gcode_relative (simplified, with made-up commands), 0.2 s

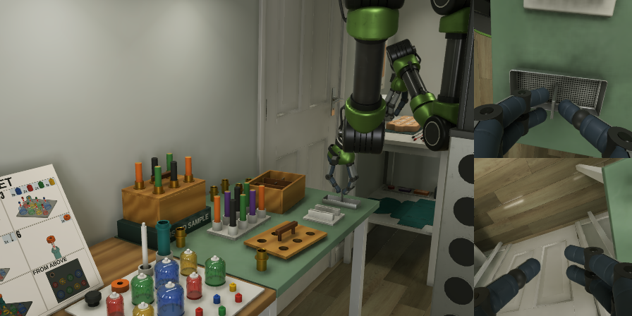R 365 -450 285, 26 -8 -96, 9 99 -6, 25, tips 0 -22 145, 12 20 146, -12 21 147. L 389 -188 56, -9 -2 -100, 97 23 -9, 10, tips 0 14 145, 12 -12 147, -12 -13 147. Base. Camera -458 1144 554, 69 -68 -25, -70 -71 0

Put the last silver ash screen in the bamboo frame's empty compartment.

T1 G91 G1 X0.0 Y0.0 Z0.0 A0.0 B0.0 C0.0 S25.1
T2 G91 G1 X0.0 Y0.1 Z-0.5 A0.0 B0.0 C0.0 S1.2
T2 M100 (thumb) 0.0 -3.4 0.0
T2 M100 (index) 0.0 2.9 -0.9
T2 M100 (middle) 0.0 2.3 0.1
